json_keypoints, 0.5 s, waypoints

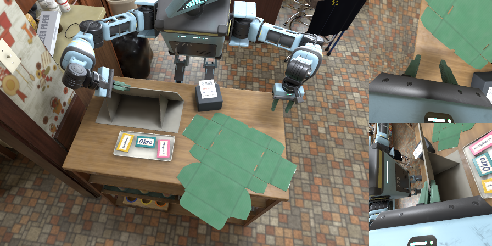R 564 -216 1104, -37 68 -64, 87 0 -50, 3. L 506 442 999, 18 0 -98, 0 -100 0, 48. Base. Camera 1158 131 1879, -51 -9 -86, -15 99 -2
{"right": {"points": [608.2, -297.9, 1180.0, 554.2, -216.5, 1109.5, 574.0, -216.4, 1098.1]}, "left": {"points": [484.9, 442.4, 1117.4, 506.3, 407.9, 999.4, 506.3, 476.1, 999.2]}, "base": [0.0, 0.0, 0.000]}

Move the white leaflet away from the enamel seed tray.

{"right": {"points": [581.3, -321.8, 1226.1, 540.0, -234.0, 1154.9, 557.2, -236.3, 1144.9]}, "left": {"points": [485.0, 442.5, 1117.3, 506.4, 407.9, 999.4, 506.4, 476.1, 999.1]}}
